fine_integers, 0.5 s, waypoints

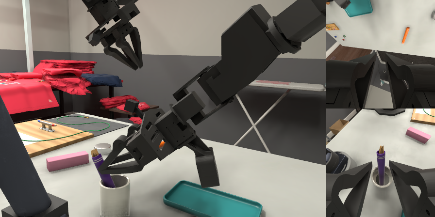R 136 15 90, -24 71 -66, 95 32 0, 32. L 299 78 245, 45 -42 -79, 33 90 -29, 16. Camera -141 -219 256, 87 45 -20, 47 -88 3
13636,1496,9040,-13776,-19292,-6292,3151,29857,7797,24474,3382,25327,-5083,1577

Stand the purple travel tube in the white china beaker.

13663,378,11040,-13624,-19356,-6374,3170,29843,7734,24511,3400,25331,-5104,1555
